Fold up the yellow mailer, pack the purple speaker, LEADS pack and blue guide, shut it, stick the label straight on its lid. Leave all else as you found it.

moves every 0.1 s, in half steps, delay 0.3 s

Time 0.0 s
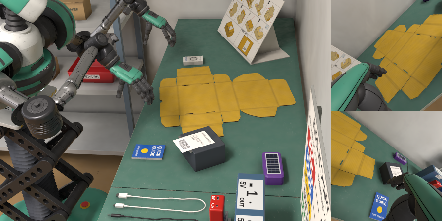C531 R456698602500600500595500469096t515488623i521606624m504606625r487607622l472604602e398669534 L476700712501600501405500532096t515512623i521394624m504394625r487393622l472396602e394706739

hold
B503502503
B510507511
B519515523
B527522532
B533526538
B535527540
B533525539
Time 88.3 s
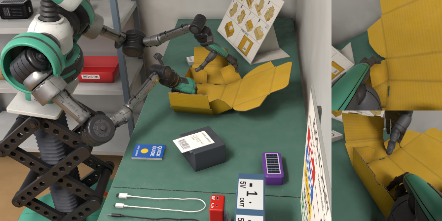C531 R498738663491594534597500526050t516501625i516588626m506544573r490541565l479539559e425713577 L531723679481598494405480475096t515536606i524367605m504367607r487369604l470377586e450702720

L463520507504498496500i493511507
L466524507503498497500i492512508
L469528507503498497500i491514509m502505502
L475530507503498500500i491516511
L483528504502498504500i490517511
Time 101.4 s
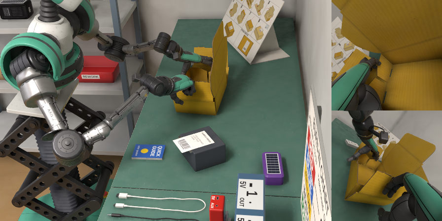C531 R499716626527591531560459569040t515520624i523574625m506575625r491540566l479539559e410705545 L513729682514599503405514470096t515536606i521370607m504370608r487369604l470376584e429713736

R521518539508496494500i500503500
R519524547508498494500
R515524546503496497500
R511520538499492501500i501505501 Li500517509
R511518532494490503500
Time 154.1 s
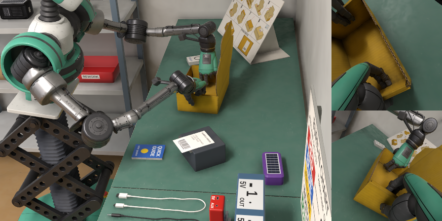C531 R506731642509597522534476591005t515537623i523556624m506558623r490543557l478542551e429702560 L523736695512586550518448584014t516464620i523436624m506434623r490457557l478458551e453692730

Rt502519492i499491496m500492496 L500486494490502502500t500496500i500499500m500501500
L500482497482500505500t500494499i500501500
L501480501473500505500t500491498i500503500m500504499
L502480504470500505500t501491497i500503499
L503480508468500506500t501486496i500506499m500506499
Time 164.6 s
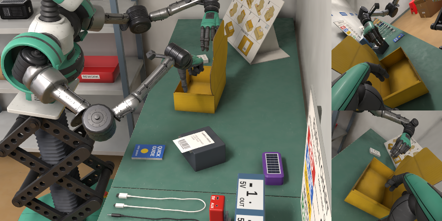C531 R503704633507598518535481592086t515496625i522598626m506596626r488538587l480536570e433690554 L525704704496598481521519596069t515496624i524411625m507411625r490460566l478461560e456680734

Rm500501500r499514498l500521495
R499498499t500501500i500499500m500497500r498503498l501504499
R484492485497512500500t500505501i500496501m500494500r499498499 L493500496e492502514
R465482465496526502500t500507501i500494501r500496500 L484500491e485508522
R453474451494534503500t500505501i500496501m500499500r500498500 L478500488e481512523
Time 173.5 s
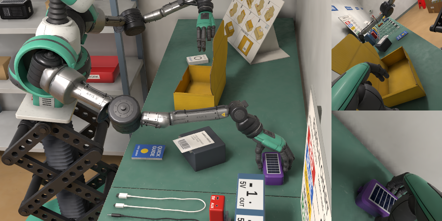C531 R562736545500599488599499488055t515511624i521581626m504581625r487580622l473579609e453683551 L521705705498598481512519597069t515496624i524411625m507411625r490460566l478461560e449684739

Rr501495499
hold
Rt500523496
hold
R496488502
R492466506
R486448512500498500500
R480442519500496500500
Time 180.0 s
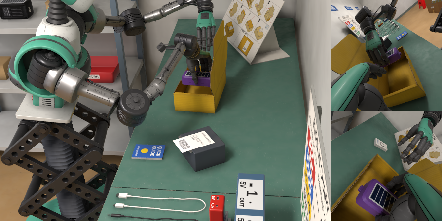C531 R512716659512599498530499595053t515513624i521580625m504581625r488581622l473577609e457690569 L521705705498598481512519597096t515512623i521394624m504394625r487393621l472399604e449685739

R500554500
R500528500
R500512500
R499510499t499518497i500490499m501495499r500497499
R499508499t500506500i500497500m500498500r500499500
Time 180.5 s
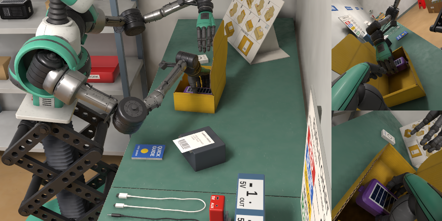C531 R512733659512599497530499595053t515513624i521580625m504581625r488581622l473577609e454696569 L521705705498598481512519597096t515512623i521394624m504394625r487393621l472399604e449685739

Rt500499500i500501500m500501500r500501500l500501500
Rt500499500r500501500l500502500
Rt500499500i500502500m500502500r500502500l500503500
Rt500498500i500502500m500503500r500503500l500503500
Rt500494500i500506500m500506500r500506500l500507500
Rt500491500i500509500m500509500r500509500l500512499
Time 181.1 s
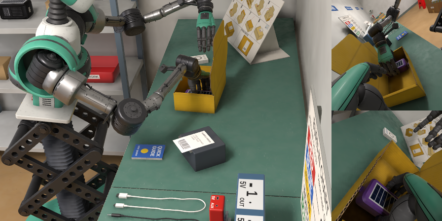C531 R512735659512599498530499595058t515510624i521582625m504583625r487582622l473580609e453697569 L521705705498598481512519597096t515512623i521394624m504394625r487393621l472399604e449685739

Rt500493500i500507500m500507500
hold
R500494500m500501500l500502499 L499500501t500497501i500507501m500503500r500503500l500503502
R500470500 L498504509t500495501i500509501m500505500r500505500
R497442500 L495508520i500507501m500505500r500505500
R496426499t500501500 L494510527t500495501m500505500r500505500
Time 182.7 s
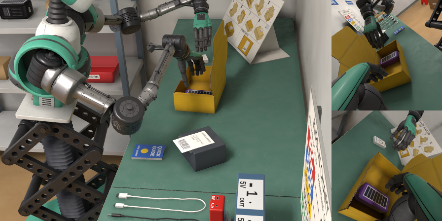C531 R502709647512599496542499591074t515502625i521591625m504592625r487592622l473590609e452689555 L518712723498599484506516599085t515503624i521403625m504403625r488402621l472402606e444684744

R452480431499524501500 L494522557509488502500
R450486430499526501500 L495522555509486502500
R450490427499526501500 L497524557509486502500
R449494426499526501500 L498526555510484504500
R453496427499526501500 L499522554510486504500
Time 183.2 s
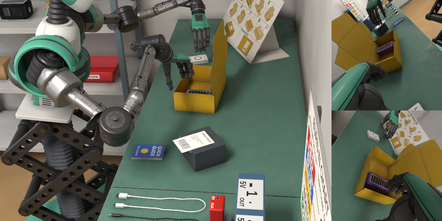C531 R492703633511599495557498582074t515502625i521591625m504592625r487592622l473590609e445689543 L517718735497599489497511599085t515503624i521403625m504403625r488402621l472402606e442683747

R468498452499518501500 L499514534506490503500
hold
hold
L501500501
R500500500
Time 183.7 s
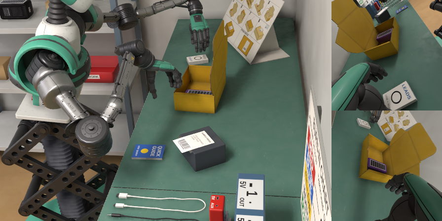C531 R480702616510599492573498568074t515502625i521591625m504592625r487592622l473590609e431686529 L516724748495600495484504599085t515503624i521403625m504403625r488402621l472402606e441681748

hold
hold
hold
R499500499 L501498499
hold
hold
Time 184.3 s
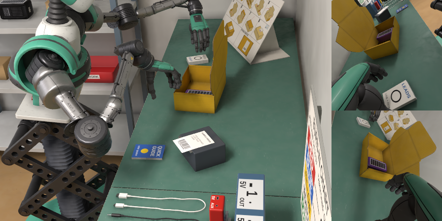C531 R480702616509599492573499568074t515502625i521591625m504592625r487592622l473590609e432686529 L516724749495600496484504599085t515503624i521403625m504403625r488402621l472402606e441681748

hold
L499526499500502500500
L500550497
L500566494500504500500
L503562494
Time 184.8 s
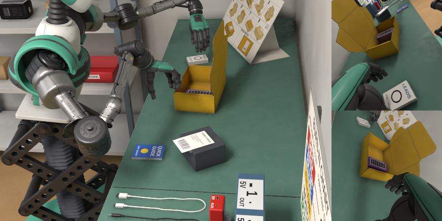C531 R480702616509599492573499568074t515502625i521591625m504592625r487592622l473590609e432686529 L517724748495600496484504599085t515503624i521403625m504403625r488402621l472402606e442681748

L500546497
L499524499
L499512501
L500510500
hold
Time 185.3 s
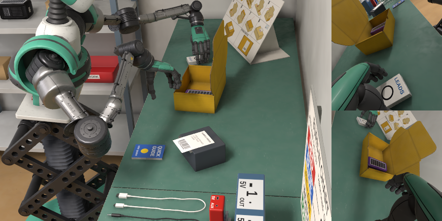C531 R480702616509599492573499568074t515502625i521591625m504592625r487592622l473590609e432686529 L517738747494600495487504599085t515503624i521403625m504403625r488402621l472402606e443685745

hold
hold
Lt500495500i500505500m500505500r500505500l500502501
hold
L500500500i500505500m500505500r500505500l500502501
Lt500496500i500505500m500505500r500505500l500504502
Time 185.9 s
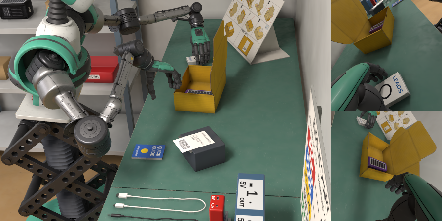C531 R480702616509599492573499568074t515502625i521591625m504592625r487592622l473590609e432686529 L517739747495600496487504599085t515503624i521403625m504403625r488402621l472402606e443685744

Lt500496500i500505500m500505500r500505500
Lt500496500i500505500m500505500r500505500l500504502
Lt500496500i500505500m500505500r500505500l500504501
Lt500496500i500505500m500505500r500505500l500504501
Lt500496500i500505500m500505500r500505500l500505500
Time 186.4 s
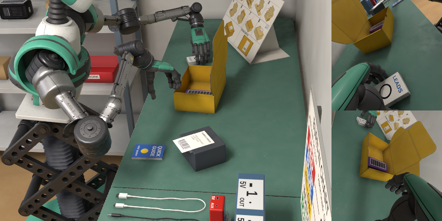C531 R480702616509599492573499568074t515502625i521591625m504592625r487592622l473590609e432686529 L517739747495600496487504599071t515497625i521411625m504411625r488410621l472406608e443685744

Lt500496500i500505500m500505500r500505500l500501499
Lt500496500i500505500m500505500r500505500l499499499
Lt500496500i500505500m500505500r500505500l499497498
Lt500496500i500505500m500505500r500505500l499497498
Lt499500500i500505500m500505500r500505500l499497498
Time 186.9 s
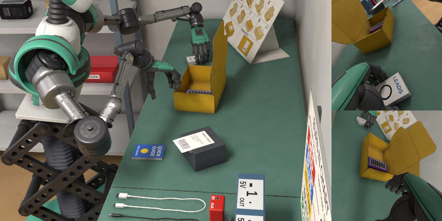C531 R480702616509599492573499568074t515502625i521591625m504592625r487592622l473590609e432686529 L517739747495600496487504599057t515491624i521419625m504419625r488419621l474417611e443685744

Lt500494500i500502500m500501500r500502500l499501498
Lt500484498i500505499m500502499l499507498
Lt501475496i500508498m500503498r500502500
Lt501475496i500510498m500505498
Lt501476496i500514498m500508498l500503500
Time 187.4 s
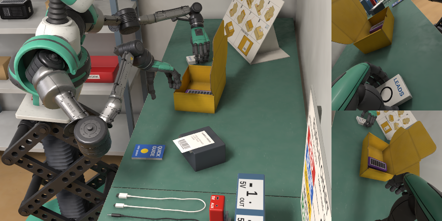C531 R480702616509599492573499568074t515502625i521591625m504592625r487592622l473590609e432686529 L517739747495600496487504599052t515491625i521424625m504424626r488424622l473417611e443685744

Lr500504499
Lt500477496
Lm500508499
hold
L499496499
L498476496
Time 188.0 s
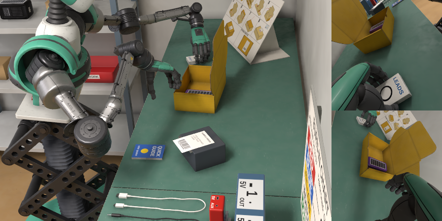C531 R480702616509599492573499568074t515502625i521591625m504592625r487592622l473590609e432686529 L517739747495600496487504599049t516487624i521423625m504423625r487423621l472426609e443685744

L498456490500496500500
L498448482500492500500
L496452472500490500500e468502525
L494458459500486500500
L492464447500480500500
L493472431500474503500
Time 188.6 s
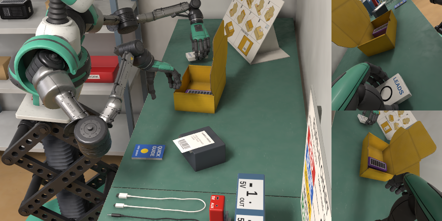C531 R480702616509599492573499568074t515502625i521591625m504592625r487592622l473590609e432686529 L516732745495600496483503599049t516487624i521423625m504423625r487423621l472427609e439686748

L494476421499470501500
L498476414500466500500t499476496
L501476411500462500500
L505474409499458501500
L510474409497456500500
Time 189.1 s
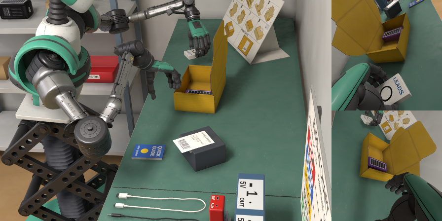C531 R480702616509599492573499568074t515502625i521591625m504592625r487592622l473590609e432686529 L515725731495600495466503594049t516487624i521423625m504423625r487423621l472427609e430688753

L512476410499456499500
L512480413500458500500
L509484416500460500500
L509488419500460500500
L510494422500462500500
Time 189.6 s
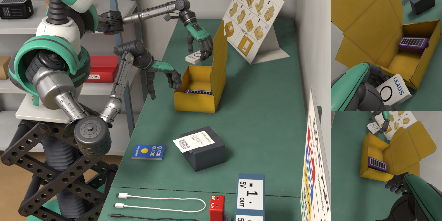C531 R480702616509599492573499568074t515502625i521591625m504592625r487592622l473590609e432686529 L516718706498600494432503574049t515487624i521423625m504423625r487423621l472427609e426690754

L508498423500462500500
L507500425500464500500
L504502430500468500500
L504500455499478499500
hold
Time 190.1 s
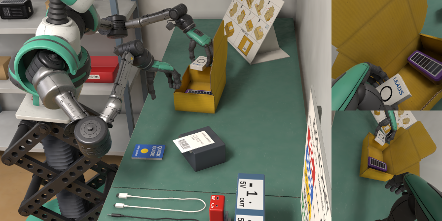C531 R480702616509599491573499568074t515502625i521591625m504592625r487592622l473590609e432686529 L519715688500600494414503550049t515487624i521423625m504423625r487423621l472427609e431694749

hold
hold
hold
hold
hold
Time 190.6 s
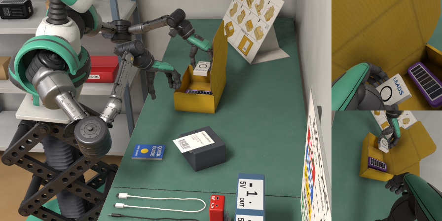C531 R480702616509599492573499568074t515502625i521591625m504592625r487592622l473590609e432686529 L519715679502600493407504536049t515487624i521423625m504423625r487423621l472427609e435697744

Rt500498500i499503500m500494499r500499500
Rt500494500i497507500m500474490r500484497l500497501
Rt500489499i495511499m501459473r501457479l503469498
Rt500488499i495511499m502462457r502453459l506449478
Rt500491499m502478464r503468450l505456454
Rr502489465l502481454
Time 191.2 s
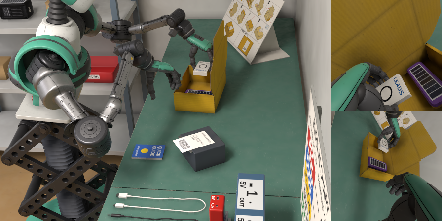C531 R480702616509599492573499568072t515499625i519596625m504575620r487582620l473587610e432686529 L519715679501600493407504536049t515487624i521423625m504423625r487423621l472427609e435697744

Rm500498493l500499474 Lt498476496m501507498r501503500
Rm500499494l500501494
Rr500500499l501500498
Rr500500499
Rl500501497
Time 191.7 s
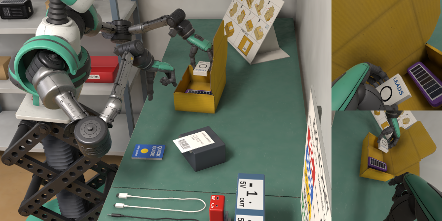C531 R480702616509599492573499568072t515488623i515605624m506544577r490540567l478538562e432686529 L519715679501600493407504536049t514487624i521424625m504423625r488422622l472427609e435697744

Rl500500499 Lt501476496r500504499
Rl500501499
L500504500
L500518500
L500538500501500501500
L500560500t502476496
L500574500500498500500
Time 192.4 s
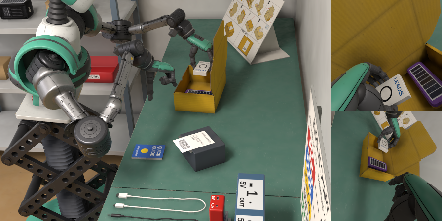C531 R480702616509599492573499568072t515488623i515605624m506543574r490540566l479539560e432686529 L519716679502600493407504536049t514487624i521424625m505423625r488422621l472427609e435697744

L500580500
L499570501
L499546501
L500522500
L500512500
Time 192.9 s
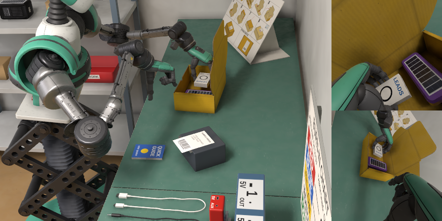C531 R480702616509599492573499568072t515488623i515605624m506543574r490540566l479539560e432686529 L519730678501600493406503535049t515487624i521424625m505423625r488423621l472427609e431701743

L500510500t501485498i499508499m500504499r500502500
Lt500497500i500501500m500501500r500501500
Lt500501500i500499500m500499500r500499500l500499500
Lt500501500i500498500m500498500r500498500l500498500
Lt500501500i500498500m500498500r500497500l500497500
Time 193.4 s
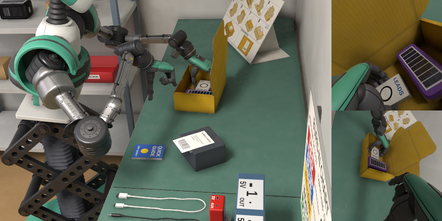C531 R480702616509599492573499568072t515488623i515605624m506543574r490540566l479539560e432686529 L519737678502600493406504535050t515488624i521424625m505423625r488423621l473427609e429703743

Lt500502500i500497500m500497500r500497500l500496500
Lt500506500i500492500m500493500r500492500l499488500
Lt500510500i500490500m500490500r500490500l499484499
L499502501t500511500i500492500l501489499
Lt500509499
